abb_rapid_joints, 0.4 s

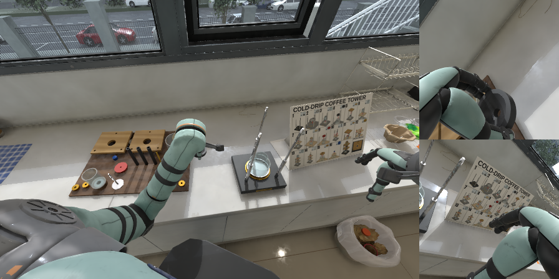R joints 41 57 -16 138 105 -136 110, 398 -227 1117, 0 0 -100, 100 0 0, 81, tips 13 -10 103, 18 89 104, 3 90 105. L joints 19 11 -12 127 47 -146 95, 426 216 987, 0 0 -100, -90 -43 0, 51, tips 13 -7 105, 18 -70 105, 3 -71 105. Torso joints 326. Base. Head 22 45. Camera 93 30 1455, 62 27 -74, 38 -93 -2
T_ROB_R: MoveAbsJ [41.0,57.2,-16.5,137.9,104.5,-136.2,110.1], vmax, fine, tool0;
T_ROB_R: g_MoveTo 80.6;
T_ROB_R: Set_thumb [12.6,-10.3,103.3];
T_ROB_R: Set_index [17.8,89.0,104.3];
T_ROB_R: Set_middle [3.4,89.6,105.3];
T_ROB_L: MoveAbsJ [19.5,10.8,-11.6,126.9,47.1,-146.0,94.9], vmax, fine, tool0;
T_ROB_L: g_MoveTo 50.8;
T_ROB_L: Set_thumb [12.8,-7.0,104.7];
T_ROB_L: Set_index [17.9,-70.3,105.3];
T_ROB_L: Set_middle [2.9,-70.6,105.4];
Set_torso [325.9];
Set_base [0.0,0.0,0.0];
Set_head [22.1,44.7];

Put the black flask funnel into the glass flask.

T_ROB_R: MoveAbsJ [41.1,57.3,-16.5,137.9,104.7,-136.3,110.2], vmax, fine, tool0;
T_ROB_L: MoveAbsJ [23.5,14.8,-14.5,126.0,55.1,-138.8,84.6], vmax, fine, tool0;
T_ROB_L: g_MoveTo 36.2;
T_ROB_L: Set_thumb [15.8,-32.0,100.7];
T_ROB_L: Set_index [17.7,-55.7,103.7];
T_ROB_L: Set_middle [3.4,-61.6,104.0];
Set_base [0.0,-0.1,0.0];
